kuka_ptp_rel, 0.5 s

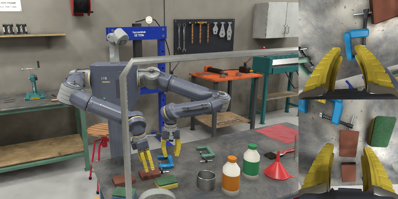R joints 93 -8 -113 80 121 -67 -6, 515 216 64, -6 19 -98, 95 30 0, 80. L joints 54 66 -68 133 -144 111 33, 394 339 59, 0 0 -100, 9 -100 0, 38. Camera 1663 285 704, -97 -4 -26, -4 100 -3

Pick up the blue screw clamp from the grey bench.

R: PTP_REL {A1 -1.63, A2 -0.20, A3 -0.57, A4 -0.73, A5 -1.54, A6 0.74, A7 -0.29}
R: GRIP(80.0)
L: PTP_REL {A1 -2.67, A2 -0.35, A3 -0.43, A4 -1.51, A5 -1.00, A6 -3.23, A7 0.10}
L: GRIP(37.0)
